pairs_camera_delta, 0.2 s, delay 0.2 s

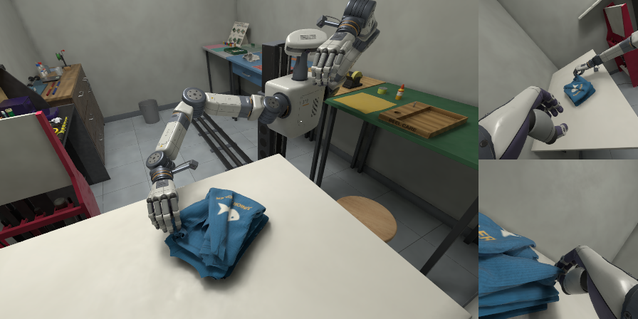R -172 178 616, 25 95 -16, 18 -21 -96, 0, tips 11 55 117, 23 56 125, 4 61 127, -12 50 122, -28 52 109. L 244 -236 687, -12 90 41, 69 -22 69, 22, tips 15 -28 124, 21 -66 125, 4 -65 125, -13 -67 121, -28 -68 109. Base. Camera 1362, -5 -81 -58

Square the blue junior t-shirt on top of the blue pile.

R: position x=-6 y=+2 z=+3 rotation rx=+0.1 ry=+1.0 rz=+0.7 thumb thumb_x=+9 thumb_y=+23 thumb_z=-15 index index_x=-4 index_y=-24 index_z=-12 middle middle_x=+1 middle_y=-18 middle_z=-8 ring ring_x=+0 ring_y=+0 ring_z=+0 little little_x=+0 little_y=+0 little_z=+0 | L: position x=+0 y=+0 z=+0 grip=+1 thumb thumb_x=+0 thumb_y=+1 thumb_z=+0 index index_x=+0 index_y=-1 index_z=+0 middle middle_x=+0 middle_y=+0 middle_z=+0 ring ring_x=+0 ring_y=+0 ring_z=+0 little little_x=+0 little_y=+1 little_z=+0 | base forward=+0 left=+0 turn_left=+0.0
